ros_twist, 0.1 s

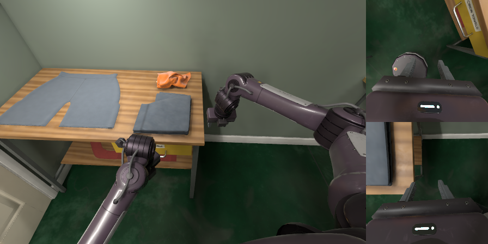R 587 -364 899, 29 -12 -95, -31 -95 2, 58. L 449 -1 904, 12 9 -99, 50 -87 -2, 58. Base. Head -20 47. Camera 130 -30 1507, 64 -23 -74, -35 -94 0

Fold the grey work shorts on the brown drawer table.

right_twist: {linear: {x: 0.109, y: -0.042, z: 0.050}, angular: {x: -0.02, y: -0.23, z: -0.19}}
right_gripper: {position: 0.053}
left_twist: {linear: {x: 0.010, y: -0.062, z: 0.059}, angular: {x: 0.03, y: -0.08, z: 0.31}}
left_gripper: {position: 0.053}
cmd_vel: {linear: {x: 0.000, y: 0.000}, angular: {z: 0.00}}
head: {pan: 0.00, tilt: 0.00}
